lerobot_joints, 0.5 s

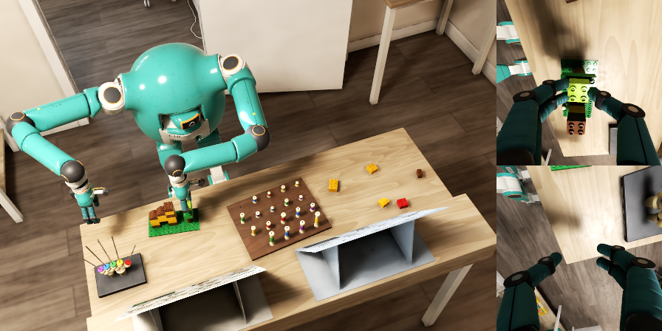R joints 80 99 -51 116 100 -87 49, 431 -369 914, 1 -1 -100, 99 -15 1, 52, tips 0 -35 145, 12 34 146, -12 34 146. L joints 106 28 -66 89 -95 97 77, 464 -53 877, -2 0 -100, 99 -11 -2, 25, tips 0 20 144, 12 -22 146, -12 -22 146. Torso joints 402. Base. Camera 1485 24 2362, -60 10 -79, 24 97 -6
{"right_j1.pos": 80.1, "right_j2.pos": 98.9, "right_j3.pos": -51.4, "right_j4.pos": 116.1, "right_j5.pos": 100.1, "right_j6.pos": -87.0, "right_j7.pos": 48.7, "right_grip.pos": 41, "right_thumb_x.pos": 0.0, "right_thumb_y.pos": -35.0, "right_thumb_z.pos": 145.3, "right_index_x.pos": 11.5, "right_index_y.pos": 34.1, "right_index_z.pos": 146.2, "right_middle_x.pos": -11.5, "right_middle_y.pos": 34.0, "right_middle_z.pos": 146.2, "left_j1.pos": 106.3, "left_j2.pos": 28.0, "left_j3.pos": -65.8, "left_j4.pos": 89.3, "left_j5.pos": -94.6, "left_j6.pos": 97.0, "left_j7.pos": 76.8, "left_grip.pos": 20, "left_thumb_x.pos": 0.0, "left_thumb_y.pos": 20.2, "left_thumb_z.pos": 143.7, "left_index_x.pos": 11.5, "left_index_y.pos": -22.0, "left_index_z.pos": 145.7, "left_middle_x.pos": -11.5, "left_middle_y.pos": -21.9, "left_middle_z.pos": 145.8, "t1.pos": 402.3, "forward.pos": 0.0, "left.pos": 0.0, "turn_left.pos": 0.0}

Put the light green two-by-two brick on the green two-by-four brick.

{"right_j1.pos": 80.1, "right_j2.pos": 98.8, "right_j3.pos": -51.4, "right_j4.pos": 116.0, "right_j5.pos": 100.1, "right_j6.pos": -87.0, "right_j7.pos": 48.7, "right_grip.pos": 42, "right_thumb_x.pos": 0.0, "right_thumb_y.pos": -35.6, "right_thumb_z.pos": 145.4, "right_index_x.pos": 11.5, "right_index_y.pos": 34.2, "right_index_z.pos": 146.1, "right_middle_x.pos": -11.5, "right_middle_y.pos": 34.1, "right_middle_z.pos": 146.1, "left_j1.pos": 105.1, "left_j2.pos": 27.7, "left_j3.pos": -66.3, "left_j4.pos": 89.0, "left_j5.pos": -95.0, "left_j6.pos": 96.1, "left_j7.pos": 76.4, "left_grip.pos": 8, "left_thumb_x.pos": 0.0, "left_thumb_y.pos": -8.1, "left_thumb_z.pos": 130.0, "left_index_x.pos": 11.5, "left_index_y.pos": 1.9, "left_index_z.pos": 136.6, "left_middle_x.pos": -11.5, "left_middle_y.pos": 2.1, "left_middle_z.pos": 136.5, "t1.pos": 402.3, "forward.pos": 0.2, "left.pos": 0.1, "turn_left.pos": 0.0}
